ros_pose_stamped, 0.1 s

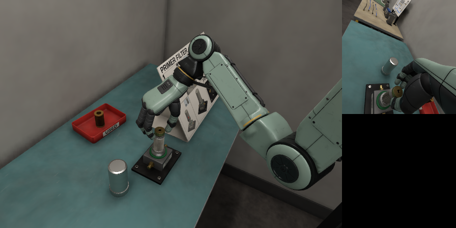R 449 -172 149, 0 -1 -100, 77 64 0, 36, tips 20 29 149, 30 84 150, 8 84 150, -14 49 79. Camera 326 337 636, 14 -77 -63, -96 -25 9
pose: {position: {x: 0.4492, y: -0.1717, z: 0.1494}, orientation: {x: 0.425, y: 0.905, z: -0.002, w: 0.003}}
gripper: {position: 0.0358}
thumb: {thumb_x: 0.0196, thumb_y: 0.0288, thumb_z: 0.1489}
index: {index_x: 0.0304, index_y: 0.0837, index_z: 0.1497}
middle: {middle_x: 0.0083, middle_y: 0.0836, middle_z: 0.1497}
ring: {ring_x: -0.0135, ring_y: 0.0486, ring_z: 0.0792}

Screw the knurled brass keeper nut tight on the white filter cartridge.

pose: {position: {x: 0.4483, y: -0.1721, z: 0.1503}, orientation: {x: 0.349, y: 0.937, z: 0.001, w: 0.000}}
gripper: {position: 0.0355}
thumb: {thumb_x: 0.0195, thumb_y: 0.0289, thumb_z: 0.1489}
index: {index_x: 0.0303, index_y: 0.0840, index_z: 0.1498}
middle: {middle_x: 0.0082, middle_y: 0.0841, middle_z: 0.1502}
ring: {ring_x: -0.0135, ring_y: 0.0490, ring_z: 0.0793}
